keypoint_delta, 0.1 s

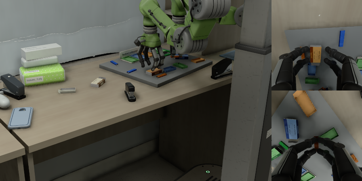R 197 557 1758, -1 100 -1, 9 0 -100, 0, tips 18 -7 145, 18 7 145, -18 8 145, -18 -9 146. L 71 565 1614, 4 100 4, -68 0 73, 44, tips 18 30 147, 18 -29 147, -18 -29 147, -18 30 147. Base. Camera 625, 0 39 92, 100 -1 0

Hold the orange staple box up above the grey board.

R541503512497500501507501503t500504498i500492496m500490496r500511495 L507502503505501498499501505t500500500i500500500m500500500r500500500 B500500500
